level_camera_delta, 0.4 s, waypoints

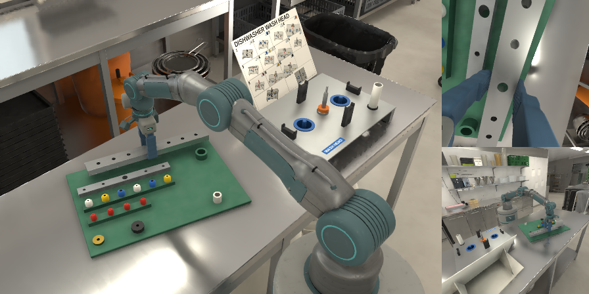R -244 984 1178, -2 100 6, -44 -7 90, 44. Base. Camera 1041, 0 64 77, 100 -1 0

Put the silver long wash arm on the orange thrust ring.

R640425540499492500490 B500500500
